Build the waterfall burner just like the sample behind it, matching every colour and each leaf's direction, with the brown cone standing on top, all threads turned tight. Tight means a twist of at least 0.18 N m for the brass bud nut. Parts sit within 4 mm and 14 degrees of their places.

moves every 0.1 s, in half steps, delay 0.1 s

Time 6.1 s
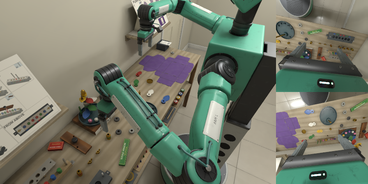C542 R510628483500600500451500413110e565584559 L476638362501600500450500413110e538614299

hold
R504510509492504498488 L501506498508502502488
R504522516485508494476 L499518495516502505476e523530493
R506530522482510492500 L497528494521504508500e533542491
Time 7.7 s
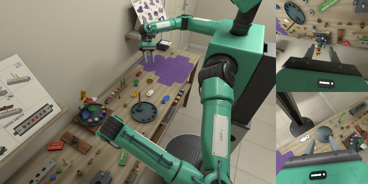C542 R518657494512576437417473451050e588624582 L464668376478576561422524442050e557644300

R522526499471524490500 L475524574509524528500
R519522499472524488500 L478520577507526527500
R519518499472524488500 L478516577504526528500e449496516
R519516499474524489500 L479512576502526529500
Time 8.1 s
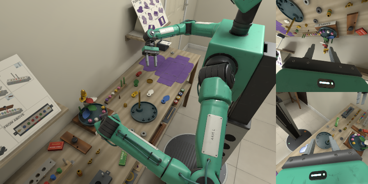C542 R523663493506560420408472472050e600635585 L458674393476566571409510460050e550647304

R516514500475526488500 L484510574498526527500
R516512500475526488500 L486508571495526527500
R512510503475526488500e550526506 L488508567493526528500
R512510503477526489500 L491506562491526527500
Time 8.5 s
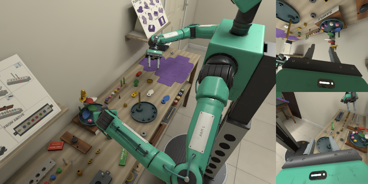C542 R525666493494543410403478496050e612643587 L454677409477561576403490479050e539647309

R511508504478528487500 L492506558490526524500
R510506506478528487500 L492506553490526524500
R508506510478528487500 L493506552488526525500
R506508510480528486500 L494508545485526526500
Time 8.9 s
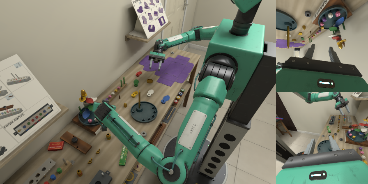C542 R527668494478528407403489520050e623648588 L451679422481562576404470500050e529652316

R505508512480530486500 L496508539483526525500
R505508515481530484500 L498508536484524523500
R506510517481530484500 L495508532482524522500
R505510519482530483500 L495510527482524522500
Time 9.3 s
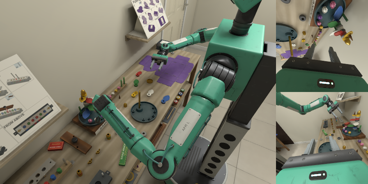C542 R528670497460518410409505541050e634651588 L449682432483567572414455523050e522655324

R503514523484530484500 L495510525481524521500
R503514523486530485500 L495510520479524520500
R504516525485530482500 L495508516479524520500
R505518526486530480500 L496510511479524520500
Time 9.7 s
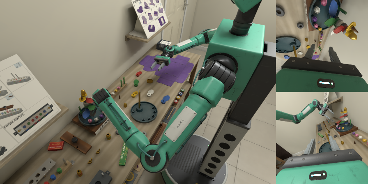C542 R528673502442514419423522559050e643653587 L448684437485575565428447545050e516656331

R507522527488530481500 L496510511477524519500
R508524530491530481500 L495508509477522519500
R510528531491530481500 L494506506475522518500
R513530533492530479500 L494506506474522517500
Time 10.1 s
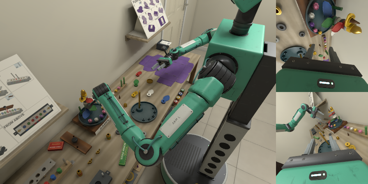C542 R529678508427516433443539572050e650651588 L446687440484583554447447566050e511656337

R515532534493530477500 L494506506474522517500
R516532535493530477500 L495504504474522517500
R521536535494530478500 L494502503474522517500
R523538536495530476500 L493498505474522517500
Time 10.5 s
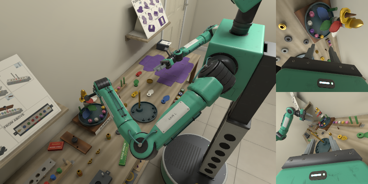C542 R532685516417526450468552579050e653644591 L445689441481590540466456583050e506654342

R527540537498530476500e503472511 L496496507474520517500
R529542538498530476500 L496494511472520516500
R533544538499528474500 L496490514472520516500
R538542538501528475500 L498484520474518517500
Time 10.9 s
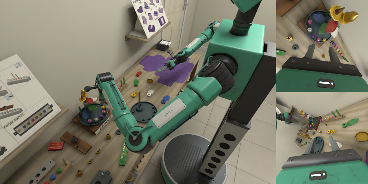C542 R537695524414540468497557582050e655639593 L443689443474594524486471595050e501652348

R540542538502528473500 L499482522474518517500
R545544538502526473500 L502478524475516518500
R547542539505526473500 L504476525479514516500
R552542538505526473500 L504478525484510511500
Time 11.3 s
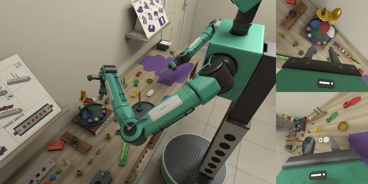C542 R545704533419557486525555580050e657635594 L442685448464593510502490599050e496650357

R554540539507526472500 L504482521488508509500
R557538541508524470500 L503490511494504506500
R560534540510524471500 L502494501
R563532539510524471500 L502498497500500500500
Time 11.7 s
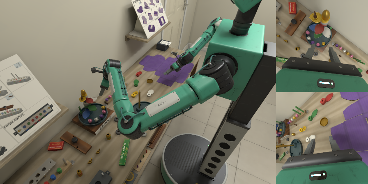C542 R557714542432574504551543575050e659632594 L442682452458591504508500600050e493649363

R566530538510522471500
R566526541513520470500
R568524542513520470500
R559516537512518475500
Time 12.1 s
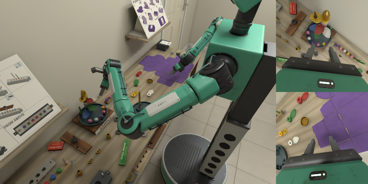C542 R571721551452585520570523567050e661631594 L442681452458591503508500600050e493649363

R551512532510514478500e492492502
R543508525509512480500e494494503
R535504523509510484500
R522502510505506491500
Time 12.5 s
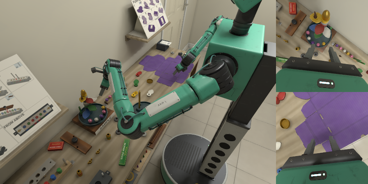C542 R582724559471590532580505560050e661629594 L442681452458591504508500600050e493649363

R508500502502502497500 L503498499
hold
hold
hold
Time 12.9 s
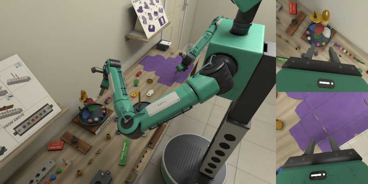C542 R585725561475590535582500558050e661630594 L443682452458591503508500600050e493649363

hold
R501496498
L502496497
hold
R502498497
hold
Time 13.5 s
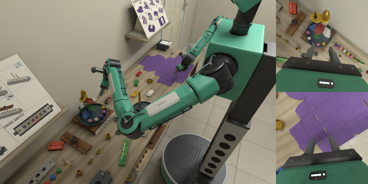C542 R585724561475590535582500558050e661630594 L443681452458591504508500600050e493649363

hold
L503508506500498500500
L503522515500494500497
L502540532500490500500
L503556546500486500500
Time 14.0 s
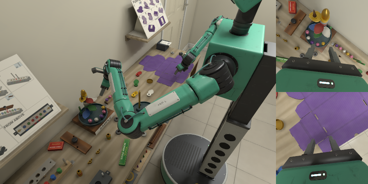C542 R585724560475590535582500558050e661630594 L443684454458591503506500600050e493650365

L503566555500482500500
L502572559499480502495
L504572560501480503500
L504572560502482501497
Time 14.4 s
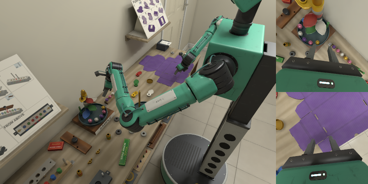C542 R585724561475590535582500558050e661630594 L443698465458591497493501600042e494657379

L502574559500482500500
L503572558500480500500
L503562550502484501500
L502548540502488501500
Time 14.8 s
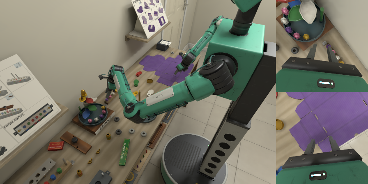C542 R585724561475590535582500558050e661630594 L443715479459591490478501598039e497663397

L502536529502490501500
L502524520500492500497
L502516513
L500510507502498501500
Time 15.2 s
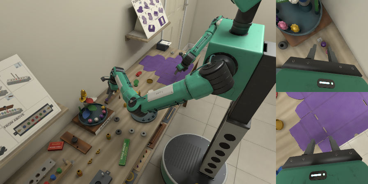C542 R585724561475590535582500558050e661630594 L443724487460591487470500595037e501665407

L501506503502498501500
L501502498
hold
L501498498
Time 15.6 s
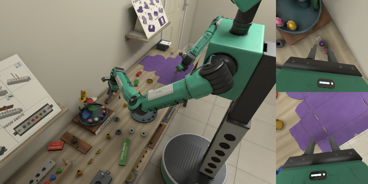C542 R585724561475590535582500558050e661630594 L443726488460591487469500595036e501666409

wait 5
L500498496
hold
hold
hold
L491504495500500500497
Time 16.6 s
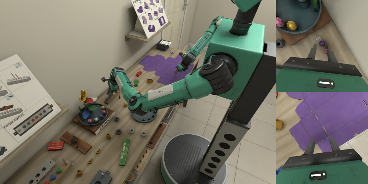C542 R585724561475590535582500558050e661630594 L443725488460591487469500595036e501666409

L484514491
L480524491500500500497
L480530491
L488528493
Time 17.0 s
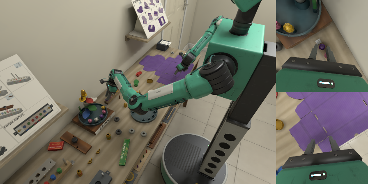C542 R585724561475590535582500558050e661630594 L440730487460591487469500595030e501666410

L498522496
R501498498 L502512497
hold
hold
